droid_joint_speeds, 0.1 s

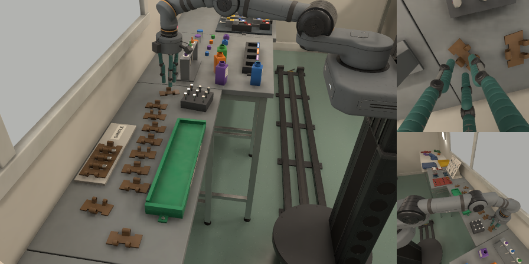R joints 12 4 77 35 -22 77 -60, 725 -170 54, 4 -1 -100, -39 92 -3, 33. Torso joints 849. Base. Camera 388 1060 721, 14 -80 -59, -98 -18 0

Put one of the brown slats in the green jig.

[0.02, -0.03, 0.27, -0.21, 0.03, -0.08, 0.04, 0.74, 0.000, 0.000, 0.000, 0.00]
